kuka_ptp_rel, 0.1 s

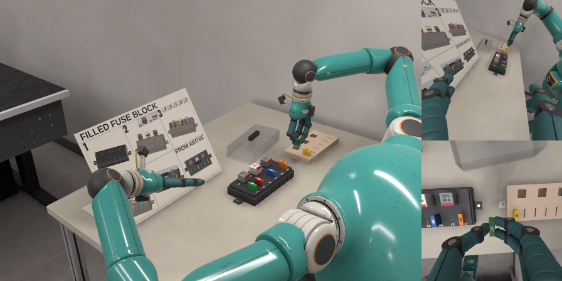R joints 135 88 -90 124 -73 88 -31, 434 -240 111, 8 -3 -100, 7 -100 4, 3, tips 0 -10 145, 12 10 146, -12 10 146. L joints 18 91 27 107 147 -69 45, 440 269 195, 18 -88 -44, -94 -29 19, 126, tips 0 75 145, 12 -74 147, -12 -74 147. Torso joints 371. Base. Camera -332 859 814, 64 -60 -47, -70 -72 -4

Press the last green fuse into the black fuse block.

R: PTP_REL {A1 0.16, A2 -4.16, A3 0.15, A4 -0.23, A5 -0.06, A6 -0.85, A7 3.78}
R: GRIP(0.0)
L: PTP_REL {A1 0.04, A2 0.03, A3 -0.25, A4 0.00, A5 0.01, A6 0.09, A7 -0.11}
